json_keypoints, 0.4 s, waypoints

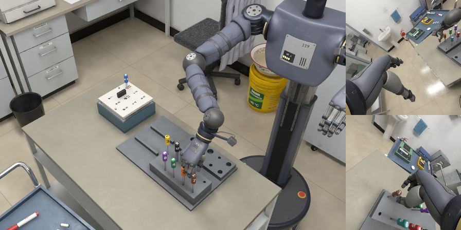R 683 -92 1041, 0 0 -100, 99 -14 0, 15, tips 15 25 124, 15 68 126, 6 43 74, -10 40 66, -22 39 60. L 458 256 1341, 0 0 -100, -98 19 0, 96, tips 15 12 123, 21 -106 124, 4 -106 125, -13 -107 122, -28 -104 102. Base. Camera 1413 362 2143, -58 -44 -69, -60 80 0
{"right": {"points": [682.9, -92.2, 1161.4, 665.4, -90.1, 1041.4, 700.2, -94.9, 1041.4], "thumb": [15.1, 25.5, 124.5], "index": [15.1, 67.8, 125.7], "middle": [6.2, 43.4, 74.2], "ring": [-10.2, 40.2, 66.3], "little": [-21.8, 38.6, 59.6]}, "left": {"points": [457.9, 256.1, 1460.6, 400.9, 267.0, 1340.6, 514.7, 244.7, 1340.6], "thumb": [15.1, 12.0, 123.1], "index": [21.1, -105.7, 124.2], "middle": [4.0, -106.2, 125.3], "ring": [-12.6, -106.9, 121.5], "little": [-28.1, -104.4, 102.2]}, "base": [0.0, 0.0, 0.000]}

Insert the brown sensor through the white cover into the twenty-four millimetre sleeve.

{"right": {"points": [683.7, -93.1, 1147.5, 666.3, -90.9, 1027.5, 700.9, -95.8, 1027.5], "thumb": [15.2, 25.1, 124.5], "index": [14.9, 66.8, 125.6], "middle": [6.0, 43.7, 74.2], "ring": [-10.3, 40.1, 66.2], "little": [-21.5, 38.6, 59.5]}, "left": {"points": [457.9, 255.8, 1460.7, 400.9, 266.7, 1340.7, 514.7, 244.4, 1340.7]}}
